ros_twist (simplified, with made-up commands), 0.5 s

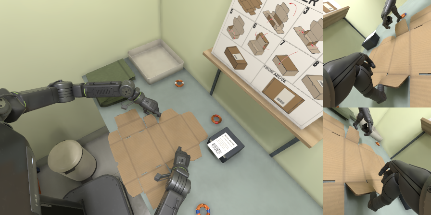R 578 -83 852, 13 15 -98, 62 76 20, 30, tips 11 9 91, 13 67 92, 5 37 62, -8 34 55, -18 33 51. L 576 177 852, 13 -15 -98, -63 75 -20, 30, tips 11 -10 91, 13 -67 91, 5 -37 62, -8 -34 56, -18 -33 50. Base. Camera 418 -267 1650, 23 49 -84, 89 -45 -2

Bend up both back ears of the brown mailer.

right_twist: {linear: {x: 0.000, y: 0.022, z: 0.011}, angular: {x: 0.00, y: 0.00, z: 0.00}}
right_gripper: {position: 0.028}
right_thumb: {thumb_x: 0.002, thumb_y: 0.002, thumb_z: 0.000}
right_index: {index_x: 0.000, index_y: 0.000, index_z: 0.000}
right_middle: {middle_x: 0.000, middle_y: 0.000, middle_z: 0.000}
right_ring: {ring_x: 0.000, ring_y: 0.000, ring_z: 0.000}
right_little: {little_x: 0.000, little_y: 0.000, little_z: 0.000}
left_twist: {linear: {x: 0.000, y: -0.021, z: 0.011}, angular: {x: 0.00, y: 0.00, z: 0.00}}
left_gripper: {position: 0.027}
left_thumb: {thumb_x: 0.000, thumb_y: -0.002, thumb_z: -0.002}
left_index: {index_x: 0.000, index_y: 0.000, index_z: 0.000}
left_middle: {middle_x: 0.000, middle_y: 0.000, middle_z: 0.000}
left_ring: {ring_x: 0.000, ring_y: 0.000, ring_z: 0.000}
left_little: {little_x: 0.000, little_y: 0.000, little_z: 0.000}
cmd_vel: {linear: {x: 0.000, y: 0.000}, angular: {z: 0.000}}
